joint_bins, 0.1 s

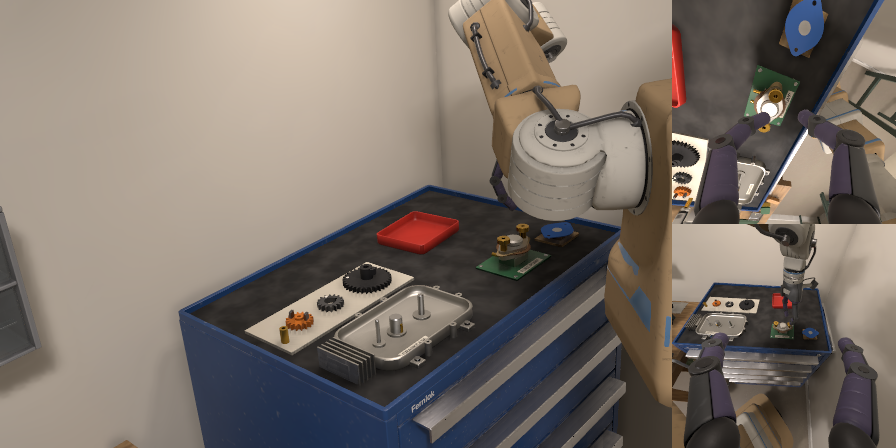R joints 156 9 -106 137 -34 -21 -90, 314 56 324, 57 65 -50, 75 -66 0, 126, tips 0 -74 146, 0 74 147. L joints 118 8 -142 66 -54 48 -139, 490 224 110, -6 -6 -100, -31 -95 8, 32, tips 0 25 146, 0 -24 146. Torso joints 589. Base. Camera -777 462 634, 92 6 -39, 3 -99 -10

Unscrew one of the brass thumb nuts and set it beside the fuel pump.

128 127 128 128 128 127 128 255 128 128 128 128 128 128 126 127 130 124 124 126 122 65 128 128 128 128 128 128 129 128 128 128
